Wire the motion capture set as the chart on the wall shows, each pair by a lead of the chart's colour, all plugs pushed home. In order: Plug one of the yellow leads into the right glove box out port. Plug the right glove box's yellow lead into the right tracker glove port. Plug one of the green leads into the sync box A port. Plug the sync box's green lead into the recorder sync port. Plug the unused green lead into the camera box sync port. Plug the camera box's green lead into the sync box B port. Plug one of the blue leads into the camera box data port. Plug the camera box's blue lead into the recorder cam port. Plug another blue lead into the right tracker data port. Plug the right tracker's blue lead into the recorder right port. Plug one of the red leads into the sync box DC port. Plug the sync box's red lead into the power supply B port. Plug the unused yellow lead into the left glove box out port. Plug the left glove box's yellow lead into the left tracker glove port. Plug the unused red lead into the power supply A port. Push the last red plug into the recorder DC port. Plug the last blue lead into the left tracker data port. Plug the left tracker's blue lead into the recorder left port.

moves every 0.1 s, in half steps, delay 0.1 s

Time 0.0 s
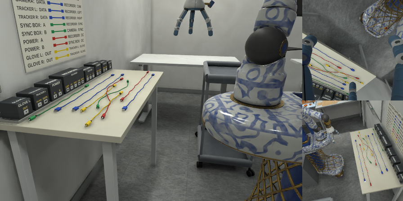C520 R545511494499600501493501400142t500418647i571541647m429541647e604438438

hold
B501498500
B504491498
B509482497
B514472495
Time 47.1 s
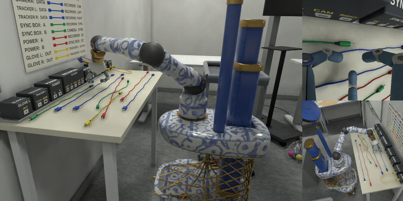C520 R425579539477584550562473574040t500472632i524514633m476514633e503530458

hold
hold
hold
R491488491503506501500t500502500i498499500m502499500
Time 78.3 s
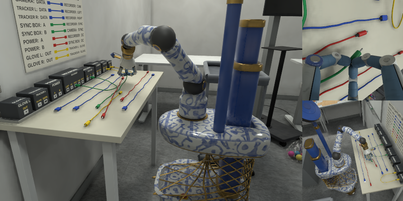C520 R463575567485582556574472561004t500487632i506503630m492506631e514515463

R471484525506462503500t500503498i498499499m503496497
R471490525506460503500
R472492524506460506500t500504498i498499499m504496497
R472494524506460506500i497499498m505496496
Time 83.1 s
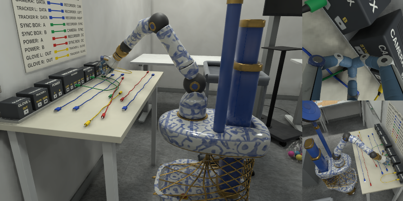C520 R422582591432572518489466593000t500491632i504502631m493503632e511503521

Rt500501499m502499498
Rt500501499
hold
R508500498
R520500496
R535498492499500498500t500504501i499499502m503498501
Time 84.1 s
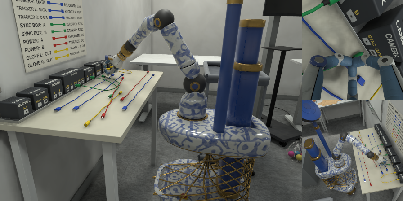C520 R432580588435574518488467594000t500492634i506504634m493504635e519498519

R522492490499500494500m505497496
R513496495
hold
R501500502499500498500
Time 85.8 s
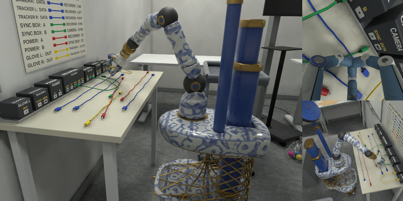C520 R436579586438577517487469594000t500492633i505503632m493503633e521497517

R486482508498522492500t500492500i509505501m492504500
R483482511497528490500
R483490511497530490500m496503500
R484500509496526493500m499501500
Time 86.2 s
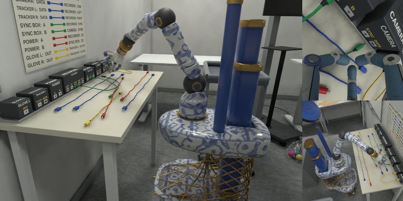C520 R433576588445580524500471596015t500484633i513508633m486506633e517498513

R488502507497520495500i500500499
R494502506498514496500i499500500m501500500
Rt500501500
R500500500i499499500m501500500
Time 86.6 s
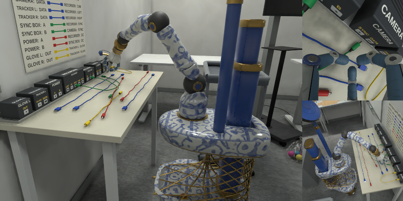C520 R431576590453583530513473595017t500483633i514508632m485507633e510502510

hold
hold
R474514514
R454530528499502498500
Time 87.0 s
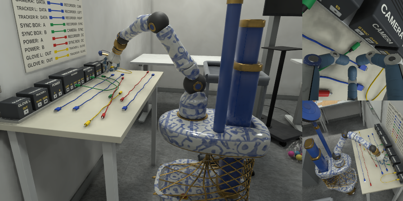C520 R431576590453583530513473595015t500484633i514508633m486507633e510502509

R461540524
R484536509
R497530499
R500526500
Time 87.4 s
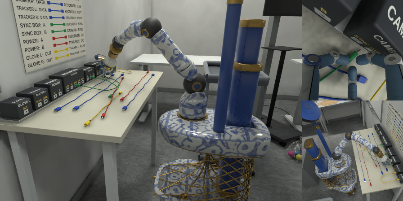C520 R424585593454584530514473595015t500484633i514508633m486507633e502508513

R500516500e494506497
R500510500
hold
hold
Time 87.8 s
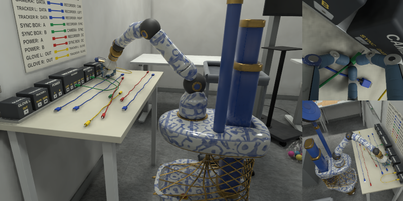C520 R424587593454583531514473595015t500484633i514508633m487508632e501509513

hold
R500504500t500505500i496498500m504498500
hold
R500506500t500505500i496498500
Rt500505500i500501500m503497500
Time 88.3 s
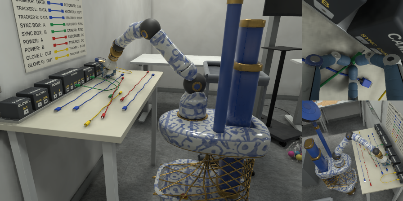C520 R425587593454583531514473595009t500488633i512507633m489507632e501509513

R500506500500500500500t500502499i498499499m501498499
Rt500504497i494496497m504496497
Rm504496497
R498504501
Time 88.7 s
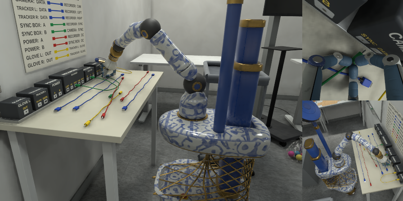C520 R425587593454583531514472595007t500490633i511506632m491507633e501509513

R498498501t500504497
R498490501
R500482500i496498498m505496496
R502474499t500505497i496498498m506495496
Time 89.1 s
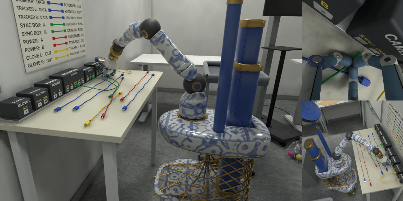C520 R424586593454583531514473595004t500490633i507504631m491507633e501509513

R500466500i498499499m505496497
R500464500t500505497i498498499m506495496
R500476500i497498498m506495495
hold
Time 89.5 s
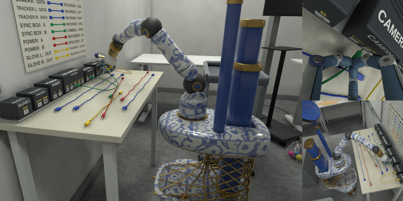C520 R425579593454583531514473595002t500491633i506503630m492506633e502508512

hold
hold
R511486494502494504500
R523476488503484505500
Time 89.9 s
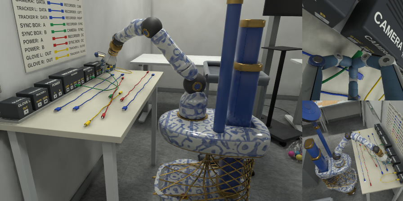C520 R425578593453583530513472595002t500491633i505503630m492506633e504506512

R533476482504476507500
R537486480505470509500t500506496i496498497m507494494
R537498475504468511500t500507496i495497497m508494494
R533508477503468510500t500507495i495497496m509493493
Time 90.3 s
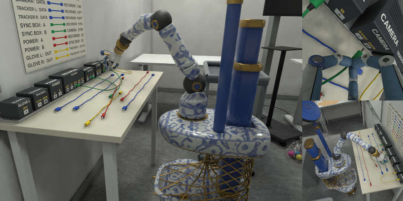C520 R431575589444579524498470595001t500491633i505503630m492506633e514500514

R524518482502474508500
R515522490501482506500t500507495i494496496
R506516494t500506496i496497498m508494494
Ri497498499m507495495
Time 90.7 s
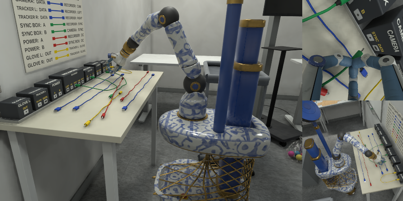C520 R435579586437576516485467593001t500491633i505503630m492506633e522496518

Ri497498498
hold
R498502501500498500500
R489504504501498502500
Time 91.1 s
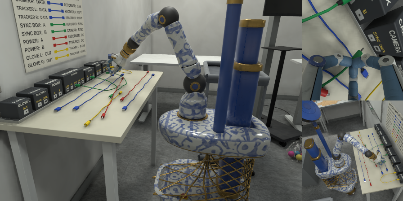C520 R435579586437576516485468593001t500491633i505503630m492506633e522496518

R477506508500498504500
R468506508501498506500
R466506509501498506500
R471506509
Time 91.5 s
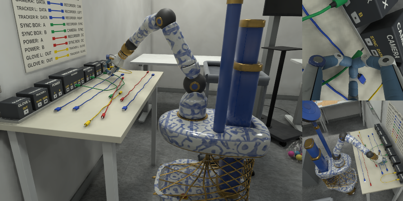C520 R430580587434574515484467593001t500491633i505503630m492507633e519498520

R476506511502498504500
R483504507
R487502505
R489502504
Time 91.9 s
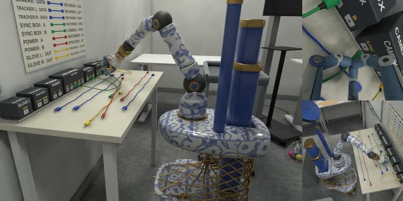C520 R425581589433572515484466593001t500491633i505503630m492506633e514501522

R491504505
R493502504
R494500501
R492500502
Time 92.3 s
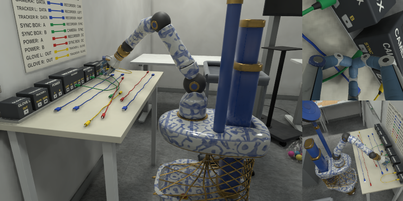C520 R424582590433572515484466593001t500491633i505503630m492507633e513502523

R491500500499500503500
R489498501t500507496i495497497m508494494
R487498501t500507495i495496496m509493492
R485500501501500502500t500508495i494496496
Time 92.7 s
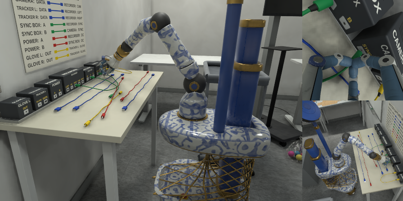C520 R423582590432572515484466593001t500491633i505503630m492506633e512502523

R481500503m510493492
R481500503
R483502502
hold
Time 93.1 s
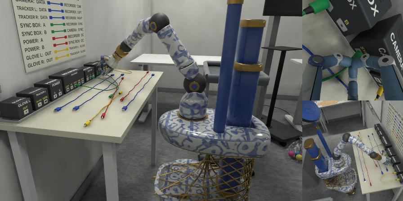C520 R421581590432571515484466593001t500490633i505503630m491506633e511503523

hold
R492500502
R498500501
R504502500
R508502498e501498493
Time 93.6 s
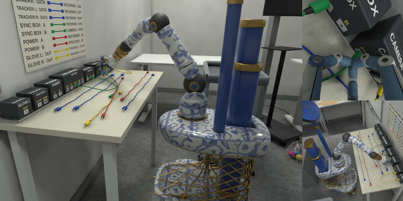C520 R421581590431571515484466593001t500490633i505503630m491506633e512503523

Rt500507495i496497497m509494493
Rt500508494i494496495m509493492
Rm510492492
hold
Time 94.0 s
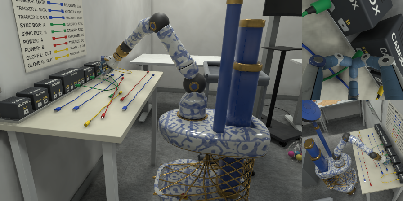C520 R421582590431571515485466593001t500491633i505503631m492507634e511503523

hold
Rt500505496i497498497m506494494
Rt500498498i503501500m499498497
Rt500494500i508504502m495501499
R504498500t500493500m494501499
Rt500494500m494502500
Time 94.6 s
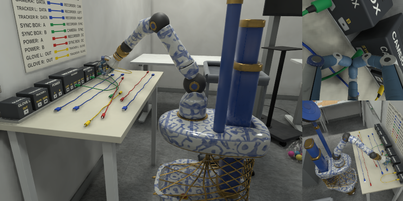C520 R422582590431571515485466593007t500488633i509505631m490506632e512503523

Rt500498500m497501501
Rm499501500
hold
R502498499
R506492499
R515478499
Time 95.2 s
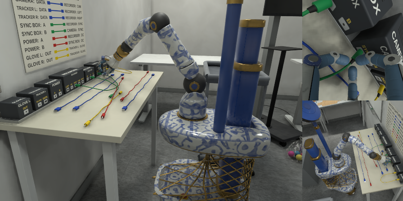C520 R422581590431571515484466593015t500484633i513507633m486508632e512502522

R525464495500498500500
R538458486500488500500
R547462477499476498500
R545472457499466498500
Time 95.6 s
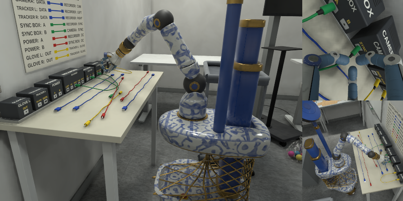C520 R428574588431571511480465591015t500484633i513507633m486508632e520498521

R537482434500462496500
R531490419500460496500
R528492414499460494500
R528496409499460494500
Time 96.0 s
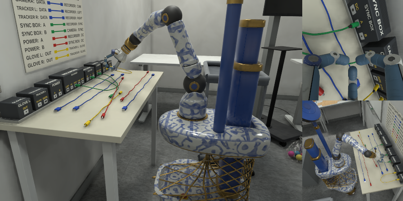C520 R435571576431572496459465584015t500485633i513507633m486508632e527495520

R527496408499460494500
R523498405500458496500
R523498405500458496500
R523500405502460495500
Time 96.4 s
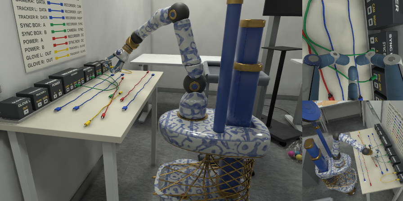C520 R441570556437575478436467569015t500484633i513507633m486508632e534492517

R523500405502460495500
R522500403502460495500
R523502405502460495500
R525504404502458495500
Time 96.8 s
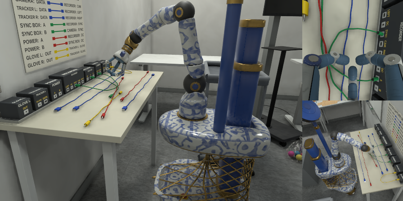C520 R447570534449577461417468545015t500485633i513507633m486508632e541490514

R524506407503460496500
R523512410503460496500
R525520416503462496500
R519522435501470497500
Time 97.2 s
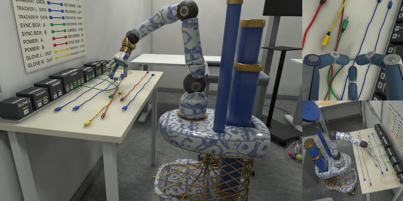C520 R452572516462579452407469522015t500484633i513507633m486508632e543490513

R513520454499478498500
R508514477
R502506492500496500500
hold
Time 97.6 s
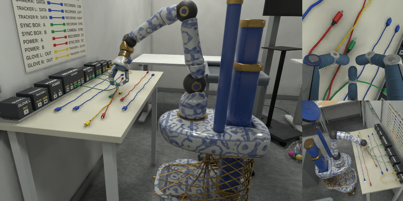C520 R455576506472580447405471507015t500484633i513507633m486508632e541490512

hold
R489514476504496498500t500498500i502501500m499501500
R478528455505490497500
R482536462
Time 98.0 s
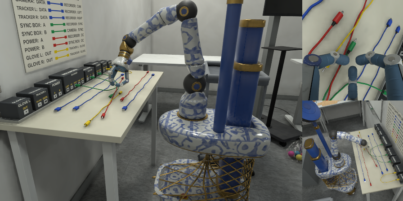C520 R454577504472580447405471505015t500484633i513508633m486508632e540490511

R494536485m499500500
R502530499500500500500
R501526502
R500516500
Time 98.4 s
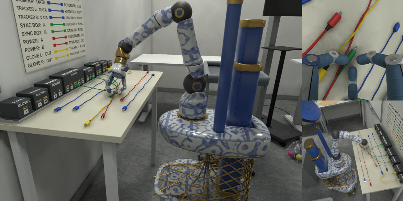C520 R452584499475582448404472501018t500483633i515508633m485509632e535491510

R500510500
hold
hold
hold
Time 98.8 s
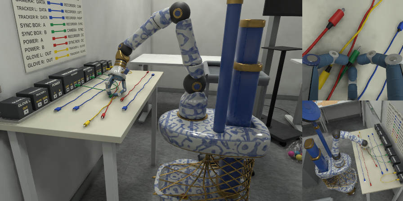C520 R452587499475582448404472501018t500483633i515508633m485509632e533492510

hold
Rt500505500i495498500m504498500
R500502500
R500504500t500505500i495497500m504498500
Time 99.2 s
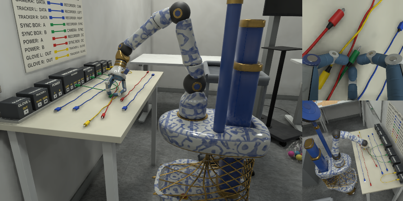C520 R452587499475582448404472501015t500485633i513508633m486508632e533492510

Rt500504500i495497500m504497500
Rt500504500i500499500m499500500
R498504501t500501499i497498498m502499499
Rt500504497i494496495m506496496
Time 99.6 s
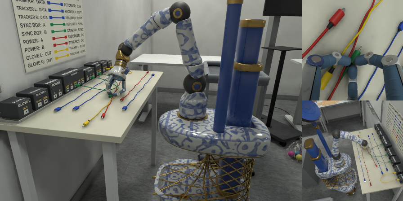C520 R452587499475582448404472501009t500488633i511507634m489507633e533492510

R499502498
R499496498i494497497
R500488500t500504498i495497498
R500478500t500504498m506496496
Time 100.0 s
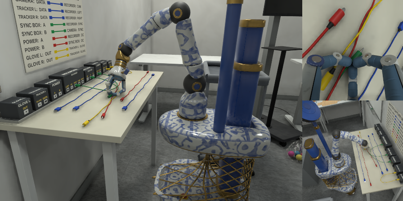C520 R452587499475582448404472501004t500489632i507504630m490506633e534492510

R500472500i497498499m506496496
R500468500t500504498
R500466500
R500476500t500505497i497498498
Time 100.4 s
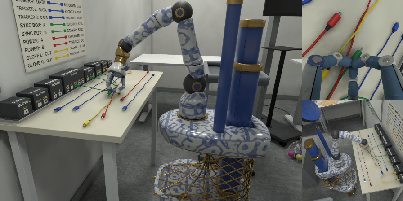C520 R452582499475582448404472501002t500490632i505503630m492506632e536491510

R500490500
hold
hold
hold
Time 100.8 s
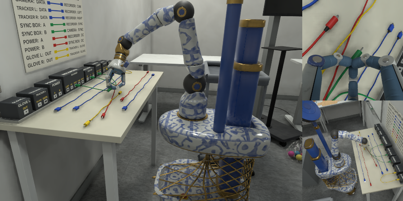C520 R452578499475582448404472501001t500490632i505503630m492506633e538491510

hold
hold
hold
hold
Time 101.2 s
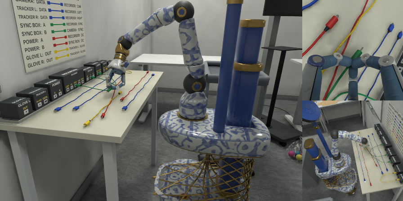C520 R452579499475582448404472501001t500490632i505503630m492506633e538491510

R497488515500508500500
R492474532498518501500
R489462547498528501500
R486458558496534502500
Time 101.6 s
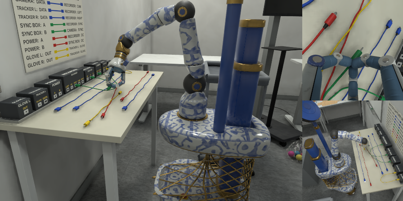C520 R451575504471581449405472509001t500490632i505503630m492506633e541490511

R485462565496538502500
R485472565497540504500
R485480565499540503500t500505497i496498498m506495495
R487486564499538503500i497498498
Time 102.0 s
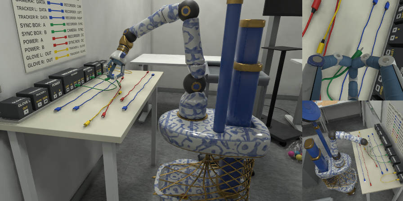C520 R448568515458580456410471532001t500490632i505503630m492506633e544489512

R486490567497540504500
R487494564497540504500i496498498
R488498566499540503500
R487500564500538504500t500506496i495497497m507494494
